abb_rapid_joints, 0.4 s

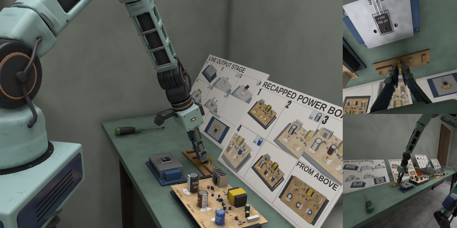R joints 16 52 -11 103 -22 9 57, 528 -292 41, 20 -31 -93, 84 54 0, 11. Torso joints 384. Base. Camera -444 -375 522, 93 17 -34, 19 -98 1
MoveAbsJ [16.0,51.6,-11.3,102.6,-22.4,9.3,57.1], vmax, fine, tool0;
g_MoveTo 10.9;
Set_torso [384.4];
Set_base [0.0,0.0,0.0];

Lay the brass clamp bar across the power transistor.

MoveAbsJ [17.6,49.9,-9.9,103.8,-23.8,8.9,54.9], vmax, fine, tool0;
g_MoveTo 0.0;
Set_base [0.0,-0.1,0.0];
